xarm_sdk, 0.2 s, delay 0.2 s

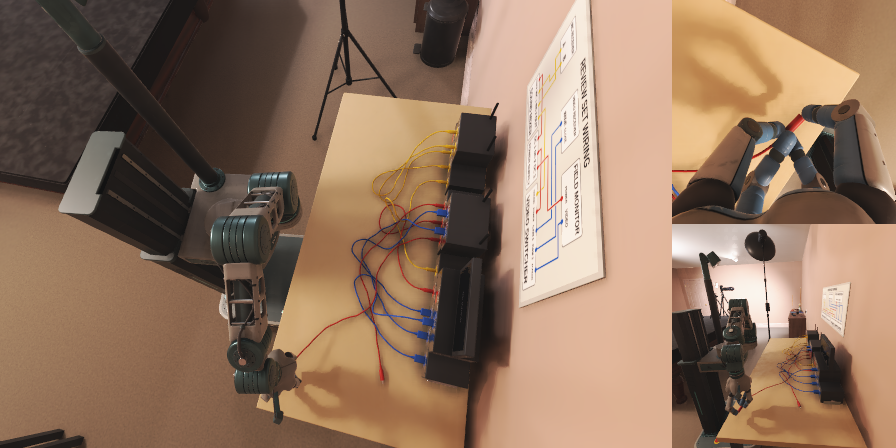R 270 -388 52, 1 1 -100, -89 45 0, 3, tips 0 -11 158, 45 0 157, 0 10 157, 8 0 143. Base. Camera 506 -336 1064, -13 36 -92, 99 11 -10
arm.set_servo_cartesian([270.4, -388.2, 52.2, -179.9, 0.5, -117.0])
arm.set_gripper_position(13)
arm.move_thumb(0.0, -11.1, 158.4)
arm.move_index(44.5, 0.0, 157.4)
arm.move_middle(0.0, 10.5, 157.3)
arm.move_ring(7.6, 0.0, 142.8)
base.move(0.0, 0.0, 0.0)

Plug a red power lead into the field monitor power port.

arm.set_gripper_position(3)
arm.move_thumb(0.0, -3.5, 153.9)
arm.move_index(40.5, 0.0, 158.4)
arm.move_middle(0.0, 2.6, 152.5)
arm.move_ring(7.3, 0.0, 143.2)
